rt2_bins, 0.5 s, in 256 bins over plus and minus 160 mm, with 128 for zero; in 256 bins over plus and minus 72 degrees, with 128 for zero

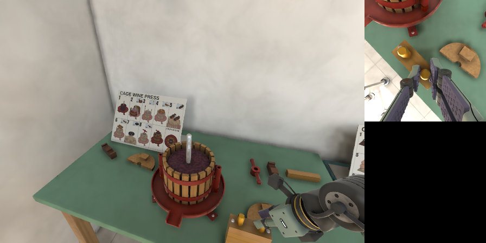R 553 -102 158, 31 30 -90, 70 -71 0, 17. Base. Camera 242 27 616, 82 26 -51, 30 -95 0

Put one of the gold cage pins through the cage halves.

0 128 128 157 128 128 128 254 128 128 128
